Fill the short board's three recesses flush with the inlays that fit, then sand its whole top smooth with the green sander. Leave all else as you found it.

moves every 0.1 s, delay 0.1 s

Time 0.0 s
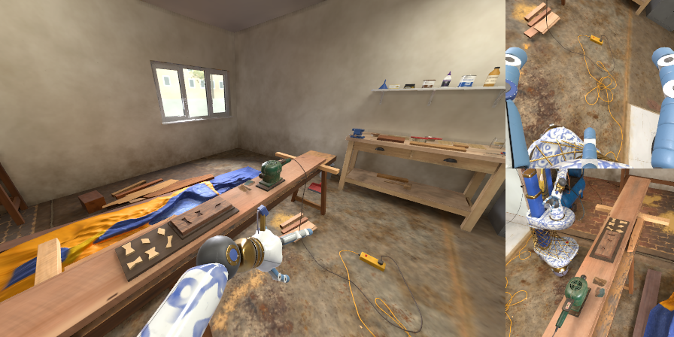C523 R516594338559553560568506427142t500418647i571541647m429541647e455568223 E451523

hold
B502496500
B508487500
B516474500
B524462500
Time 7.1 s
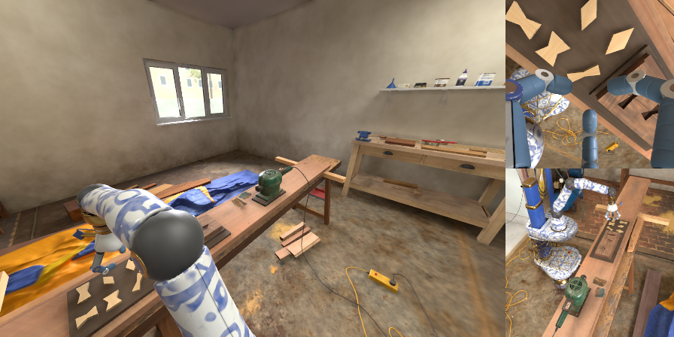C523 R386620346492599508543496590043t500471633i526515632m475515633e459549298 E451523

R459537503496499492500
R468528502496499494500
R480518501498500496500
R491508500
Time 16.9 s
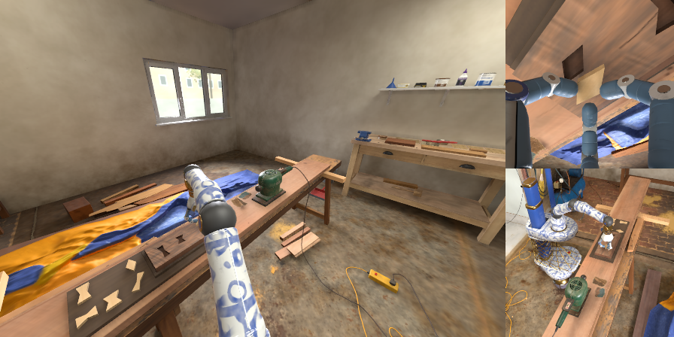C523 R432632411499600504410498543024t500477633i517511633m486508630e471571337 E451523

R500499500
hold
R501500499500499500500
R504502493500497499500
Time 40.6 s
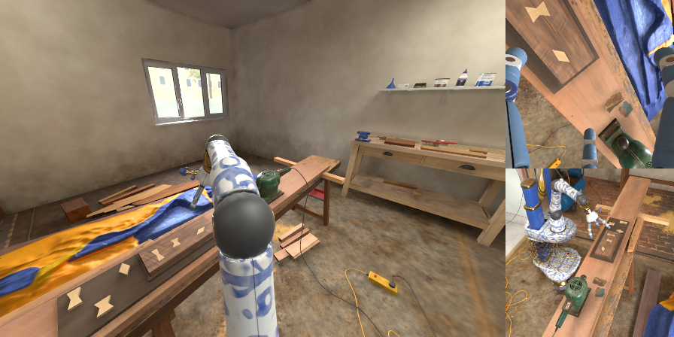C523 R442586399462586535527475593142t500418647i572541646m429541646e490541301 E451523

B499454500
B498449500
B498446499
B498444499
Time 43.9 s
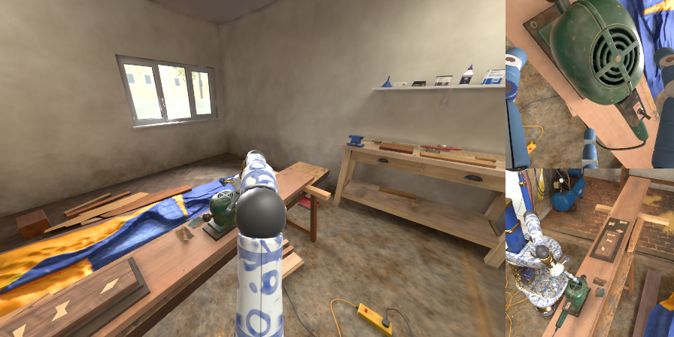C523 R472604416462586535527474593142t500418647i572541646m429541646e497547313 E451523

hold
hold
Rt500495497i504502498m496502498
Rt500486492i512507493m488507493
Rt500478485i519511487m481511487
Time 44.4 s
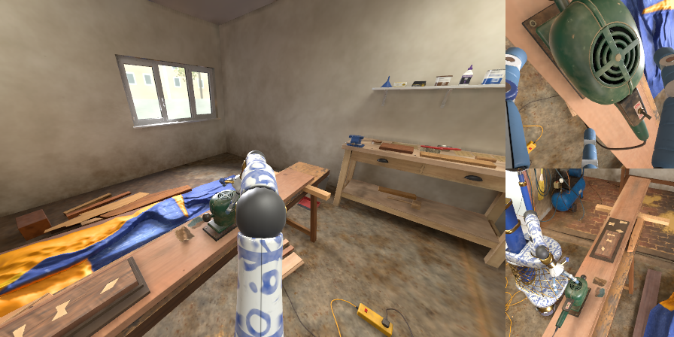C523 R472604416462586535527474593142t500417646i572542646m428542646e497547313 E451523

Rt500479484i520511485m480511485
Rt500487488m486508488
Rt500494494i507504493m493504493
hold
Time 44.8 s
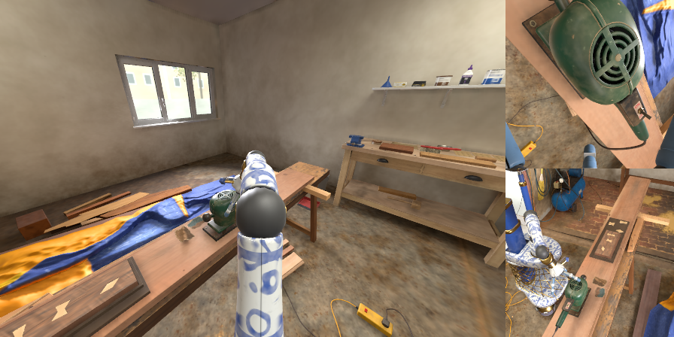C523 R472604416462586535527474593142t500393629i593554631m407553631e497547313 E451523

hold
R495508504
R489516508500499500500t500503502i497499502m503499502
R486522510t500508507i492495505m508495505
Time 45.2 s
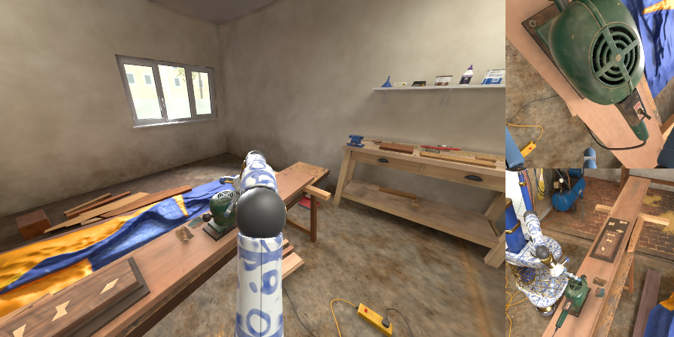C523 R472605417462586535527474593142t500391627i595555629m405554629e497547314 E451523

R486523510500499500500t500512510i489493508m511494508
R487522510t500512510i489494509m511494509
R488523510t500513509i489494508m510494508
R490520508t500512508i489494508m511494508
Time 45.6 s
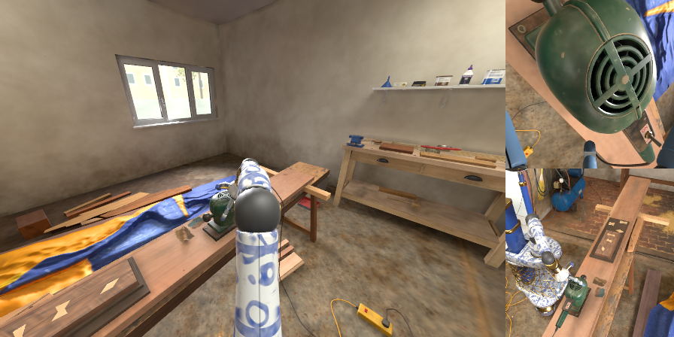C523 R466614421462586534525474593142t500402637i585549637m416549637e495550319 E451523

R492517506t500511507i489493507m512493507
R495510504t500509505i491494505m511494505
Rt500508502i501500499m510494502
Rt500502500m509495501
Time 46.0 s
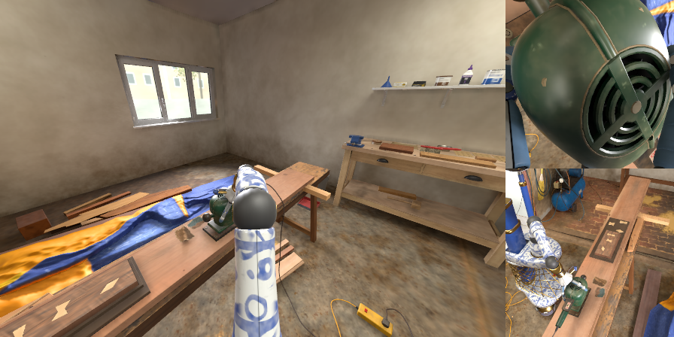C523 R462621424461586534526474593142t500416646i577544643m429541646e494553323 E451523

Rt500495498i499499501m502499501
Rt500508503i478488509m517490505
Rt500526505i461478510m538478503
R500501499t500538505i447470506m553470497
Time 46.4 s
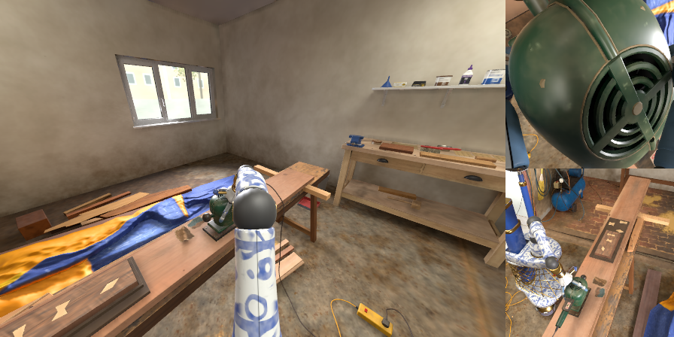C523 R462621424461585535526474593142t500417646i577544643m435538647e494553323 E451523

Rt500536505
Rm553470496
hold
Ri453471506m552471497
hold
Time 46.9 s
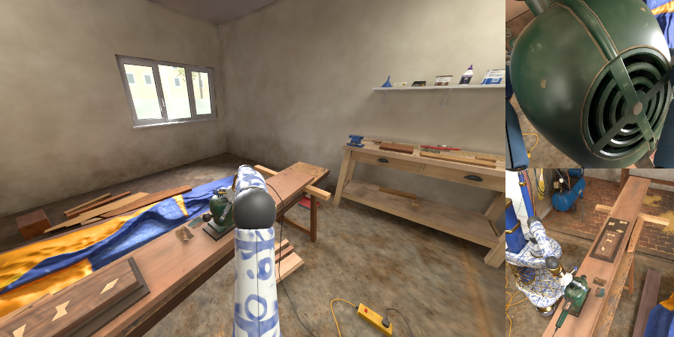C523 R462621424462586534525474593142t500421646i572543643m436537647e494553323 E451523

hold
R500495500
R500488500
R500480500
R501474499t500536505i451471505
R502476498
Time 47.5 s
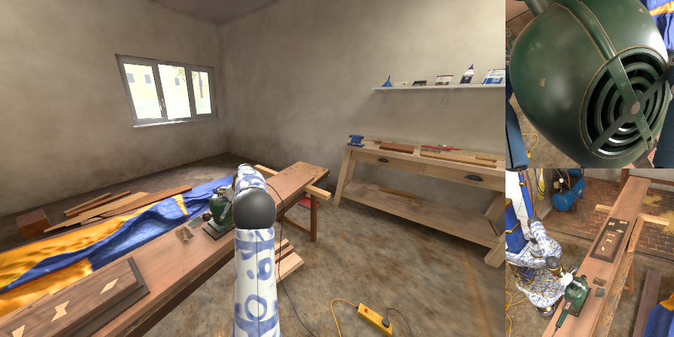C523 R462620424462586534525475593142t500419646i570542644m434534647e494553322 E451523

R503475497
hold
hold
hold
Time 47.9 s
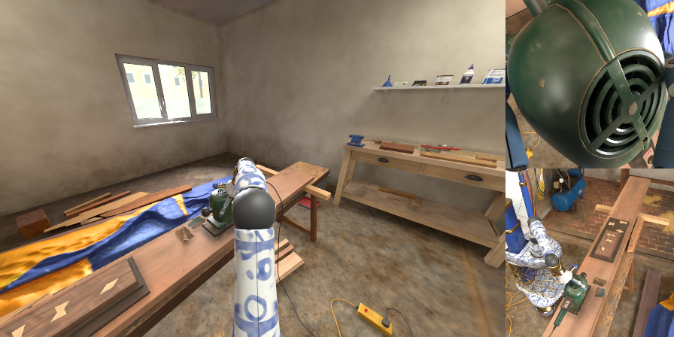C523 R463614424461586533526476594142t500417645i567542645m432531647e494552322 E451523

hold
hold
hold
hold
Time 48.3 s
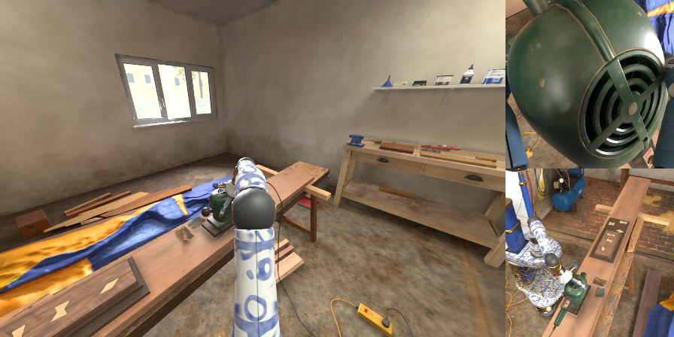C523 R463614424461586533526476594142t500417645i567542645m432531647e494552322 E451523

R502478497
R501465497
R498457493
R492460487
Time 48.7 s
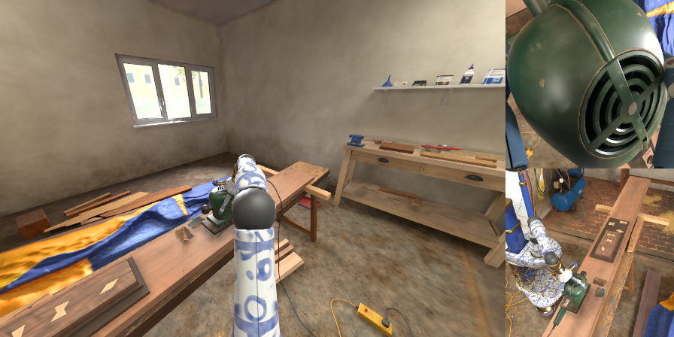C523 R463609424461586533526476594142t500417645i567542646m431530647e494552321 E451523

R479469474
R467480462
R459489453503499499500
R458491452
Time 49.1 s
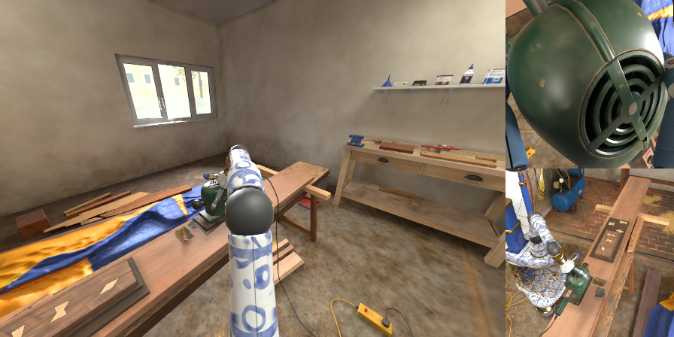C523 R454600415461586533526476593142t500417645i567542646m431531647e491547313 E451523

R458492453
R458492453
R458492453502499499500
R459490452
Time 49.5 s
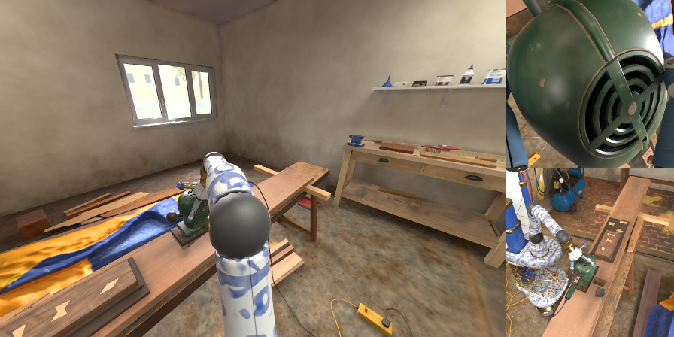C523 R435601396461586534526475593142t500417645i567542646m431530647e488541298 E451523

R460490453503499499500
R459490453
R459491453
R459491453502499499500
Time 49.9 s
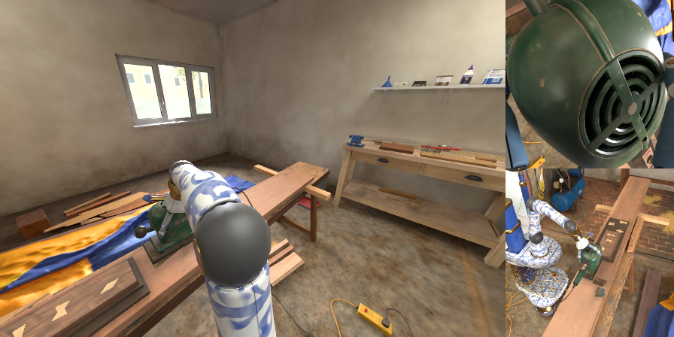C523 R417600378461585535525473593142t500417645i567542646m431530647e488539288 E451523

R459491454
R459490454503499499500
R459491453
R459491453503499499500
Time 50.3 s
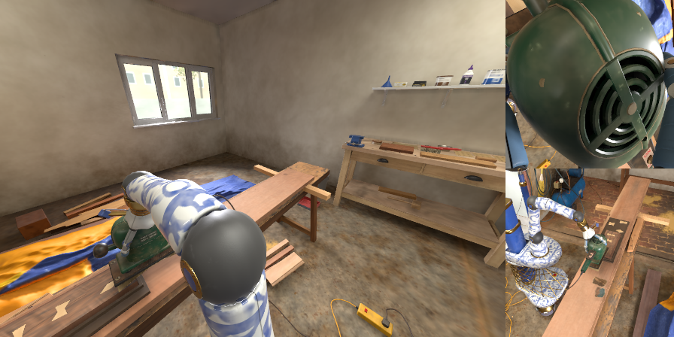C523 R399600359462585535525473593142t500417645i567542646m431530647e486538284 E451523

R459491454503499499500
R459491454504499499500
R459491453
R459490453
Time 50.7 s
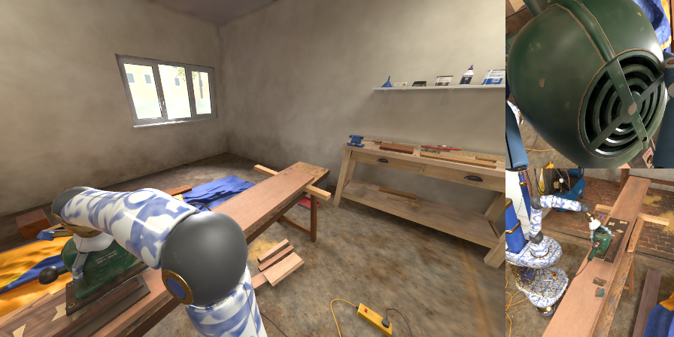C523 R381600340462585537524471593142t500417645i567542646m431530647e479540285 E451523

R460490454503499500500
R461491456
R469498464
R479505474e478509503
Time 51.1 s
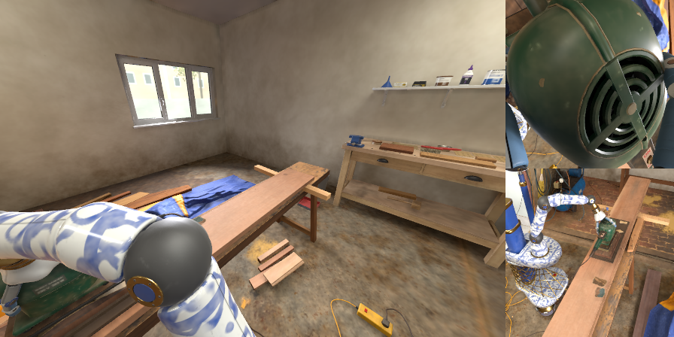C523 R363600321462585538524470592142t500417645i567542646m431530647e467543286 E451523

R492510487503499499500e488506503
R499511496e495502501
R504510500502499500500e498500499
R503513501500500500500t500529507i466478505m543482502e500500499
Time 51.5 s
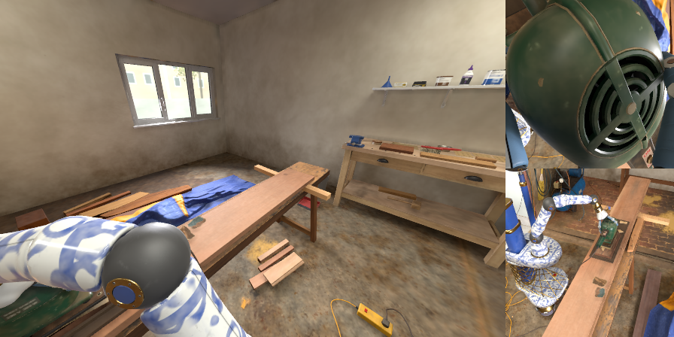C523 R356607315463585538523469592142t500416645i567542646m431530647e461546288 E451523

R503507500t500509503i489492504m515494503
R502505499t500499500i500499501m500500501
R502505499503499498500t500498500i500500501m499500500
Rt500498500i499499502m499500501
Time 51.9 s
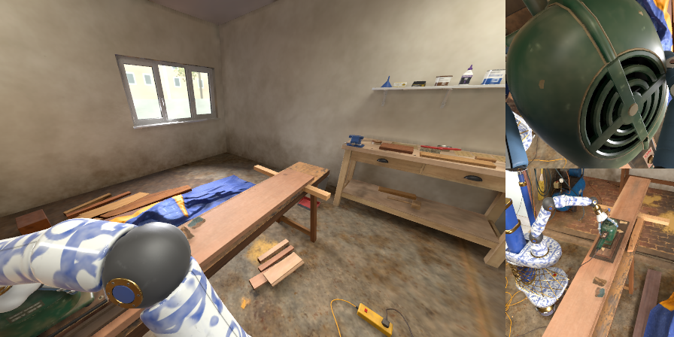C523 R356610315461585537524471593142t500415644i570544645m430531647e460546288 E451523

R501504499t500499500i499498502m499500501
Rt500496498i501498501m496504499
R501503499500500499500t500492495i506499497m491510494
Rt500492495i509500495m489515491
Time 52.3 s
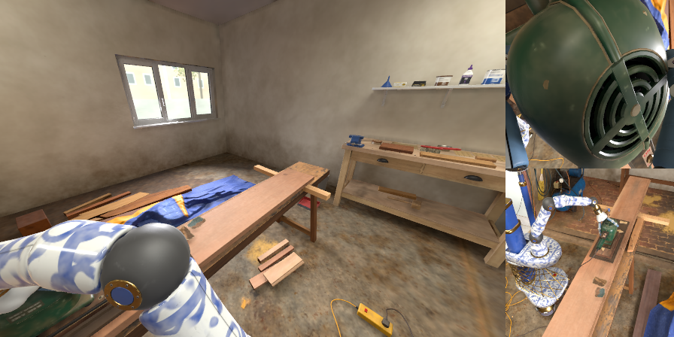C523 R356610315461584538523469592142t500412643i574547644m427533647e460546288 E451523

Rt500496497i509500495m493511494
Rt500500499i505500496m498506497
Rt500501500i501500499
Ri498500501
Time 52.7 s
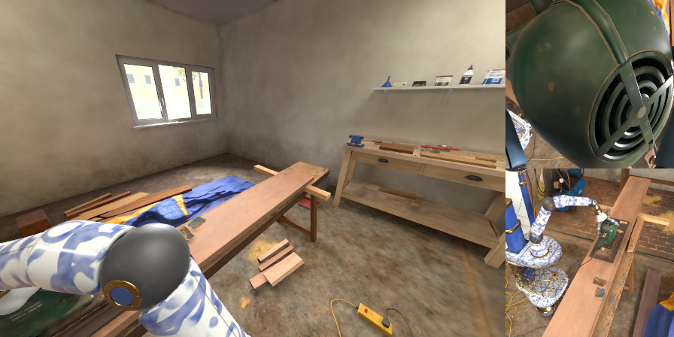C523 R356611315462584538523469592142t500405639i583547639m418546639e460546288 E451523

hold
hold
hold
hold
R504491497t500494495i505503495m495503495
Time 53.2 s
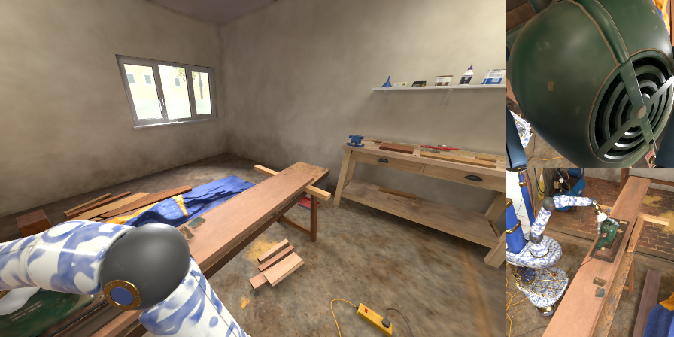C523 R356611315462584538523469592142t500406639i581547639m419547639e460546288 E451523

R508482492t500489491i511507492m489507492
R511475489t500486489i514508490m486508490
R511474489m490506493
R510476490
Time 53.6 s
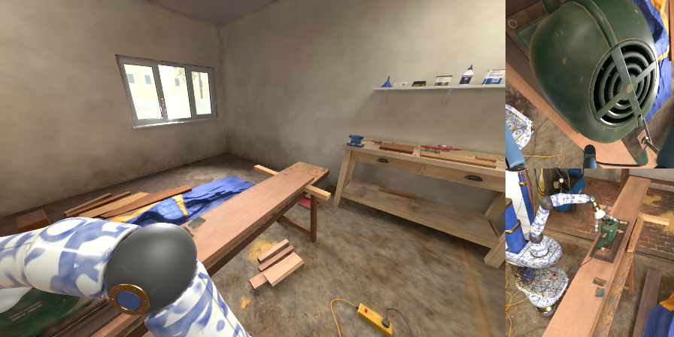C523 R359603311462584538523469592142t500393629i593554631m407554631e464544286 E451523

R508482492t500499499
R505490496
hold
hold
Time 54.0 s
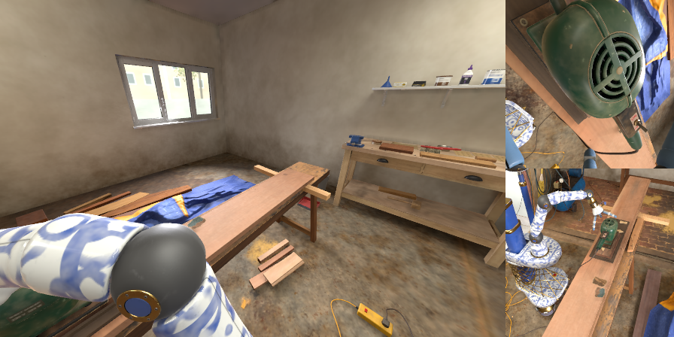C523 R362597309462584538523469592142t500391627i596555629m404555629e467543284 E451523

R500500500
E502501
E517506
E546514
E581525
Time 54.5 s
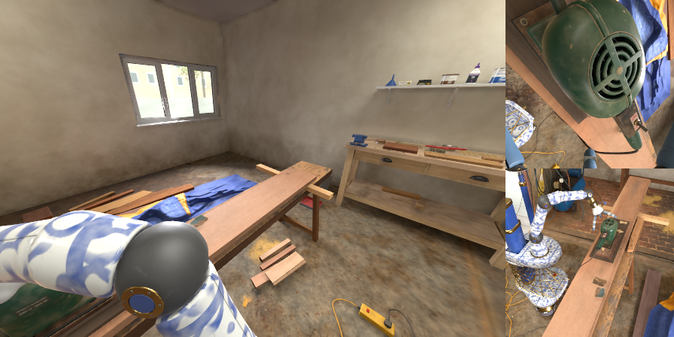C524 R365597313463584539526469591142t500391627i596555629m404555629e469542284 E453524

E611535
E630542
E633543
E620538
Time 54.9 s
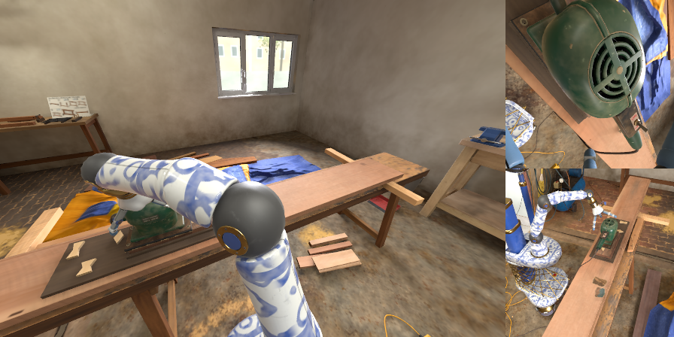C532 R415594361484584551563469571142t500391627i596555629m404555629e497539290 E479532

E592529
E556518
hold
hold
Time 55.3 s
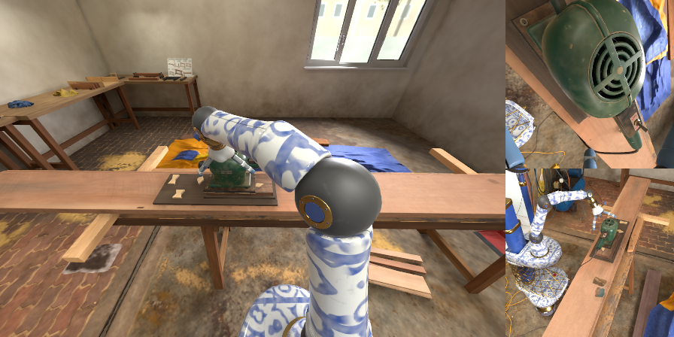C539 R470591382504584554585469543142t500391627i596555629m404555629e520536286 E500539

hold
hold
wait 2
R508494507500501503500
R517487514499502507500
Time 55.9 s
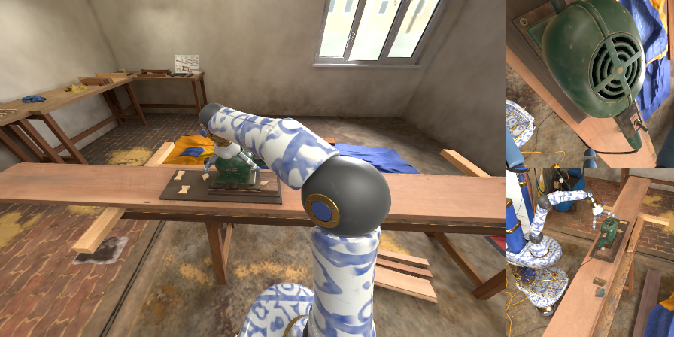C539 R473591383505584554586469541142t500391627i596555629m404555629e521536286 E501539

R526480521498502511500
R531477525498503513500
R533476528499503514500
R530479529499503513500
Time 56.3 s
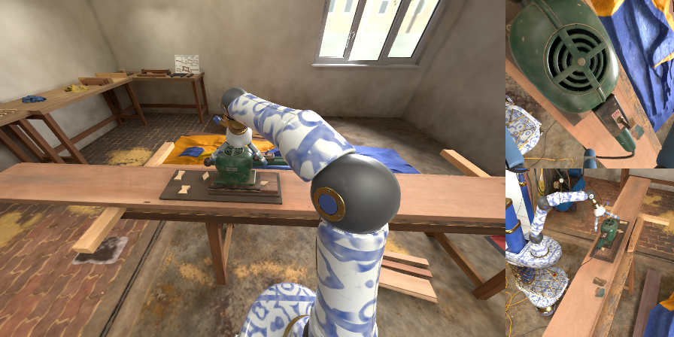C539 R482583390495586552590482539142t500391627i596555629m404555629e525536287 E501539

R521488529499502509500
R512497528499501505500
R504503526
R500505521
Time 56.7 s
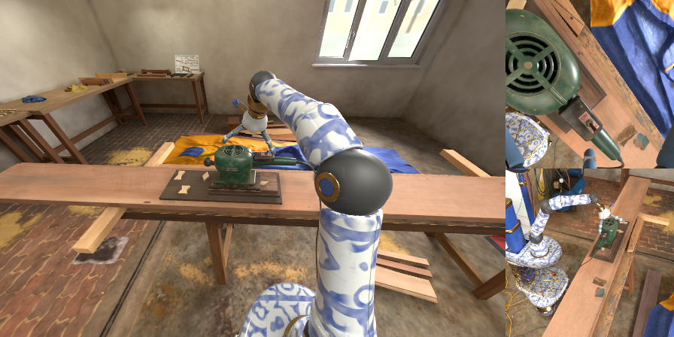C539 R491578402485585550593495536142t500391627i596555629m404555629e529540296 E501539

R494504513501500500500
R490502505
R487499500
R488500500
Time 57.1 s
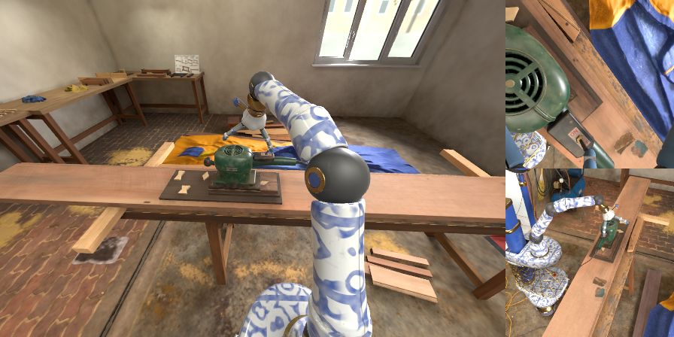C539 R489579408484585550593495536142t500391627i596555629m404556628e527544302 E501539

R492500500
R498499498m502498502
R504494487m501499501
R505491474500500499500
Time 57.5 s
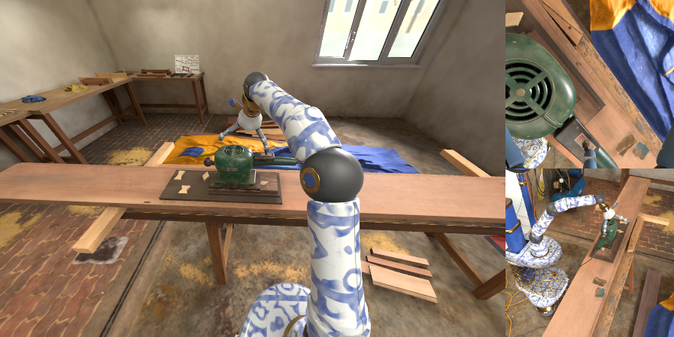C539 R486579408485585550593495536142t500391627i596555629m404555629e526544303 E501539

R497498464500500496500
R484511461500499492500
R473522462500499488500
R469527466500499487500
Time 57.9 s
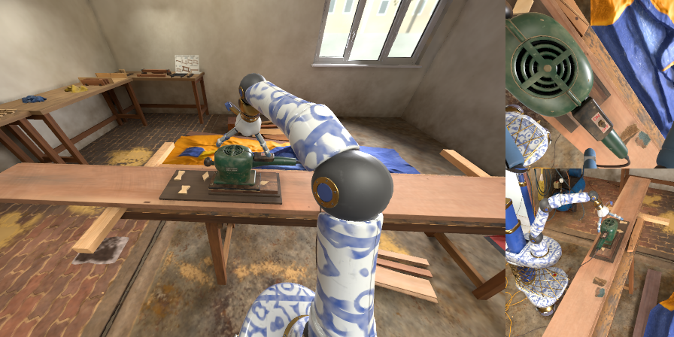C539 R484580395489585551592490537142t500391627i596555629m405555629e526537290 E501539

R472524474500499489500
R480518482500499492500
R490509490
R496503496
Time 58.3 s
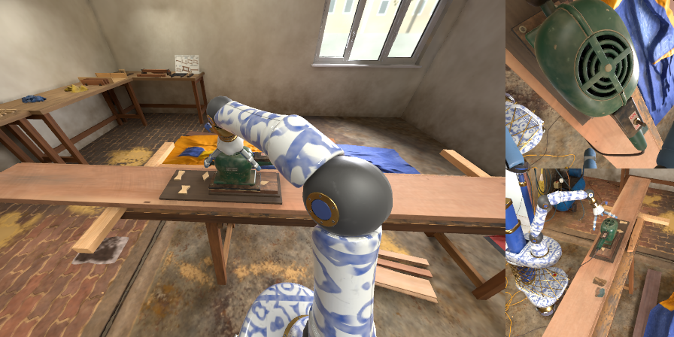C539 R474589384502586552589475538142t500391627i596555629m405555629e521536286 E501539

hold
hold
hold
R501500500
